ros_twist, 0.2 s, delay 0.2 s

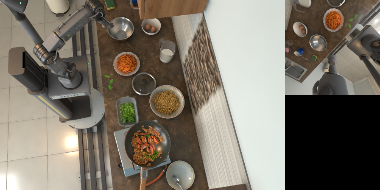R 364 125 455, 12 7 -99, -62 -78 -13, 40. Base. Camera 445 -733 1662, 6 32 -95, 99 -15 2

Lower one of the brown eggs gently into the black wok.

twist: {linear: {x: 0.084, y: 0.066, z: -0.075}, angular: {x: 0.29, y: -0.07, z: -1.15}}
gripper: {position: 0.040}
cmd_vel: {linear: {x: 0.000, y: 0.000}, angular: {z: 0.00}}
